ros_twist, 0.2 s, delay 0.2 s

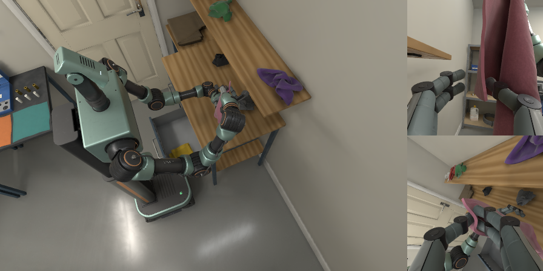R 550 -58 1334, 30 85 -44, 49 -53 -69, 0, tips 0 -8 146, 12 5 148, -12 4 147. L 587 -8 1103, 18 -92 34, -98 -18 3, 31, tips 0 24 145, 12 -23 147, -12 -24 147. Base. Camera 286 -612 2148, 10 43 -90, 93 -35 -6

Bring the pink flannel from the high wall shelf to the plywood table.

right_twist: {linear: {x: 0.000, y: 0.000, z: 0.000}, angular: {x: 0.00, y: 0.00, z: 0.00}}
right_gripper: {position: 0.000}
right_thumb: {thumb_x: 0.000, thumb_y: 0.000, thumb_z: 0.000}
right_index: {index_x: 0.000, index_y: 0.000, index_z: 0.000}
right_middle: {middle_x: 0.000, middle_y: 0.000, middle_z: 0.000}
left_twist: {linear: {x: -0.004, y: -0.004, z: 0.002}, angular: {x: 0.00, y: 0.00, z: 0.00}}
left_gripper: {position: 0.020}
left_thumb: {thumb_x: 0.000, thumb_y: -0.010, thumb_z: 0.000}
left_index: {index_x: 0.000, index_y: 0.015, index_z: 0.000}
left_middle: {middle_x: 0.000, middle_y: 0.010, middle_z: 0.000}
cmd_vel: {linear: {x: 0.000, y: 0.000}, angular: {z: 0.00}}
